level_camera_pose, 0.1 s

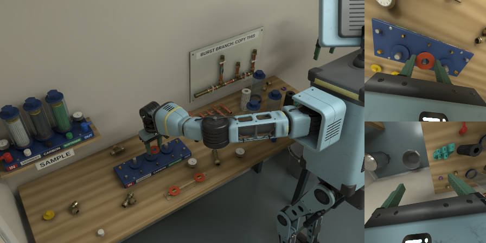R 715 918 1532, -1 100 0, -84 -1 -53, 110. L -147 1078 1028, -1 100 -2, -79 -2 -61, 47. Base. Camera 1190, -1 67 75, 100 2 0
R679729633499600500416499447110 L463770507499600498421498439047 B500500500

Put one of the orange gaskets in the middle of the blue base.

L459770511499600498416498446042
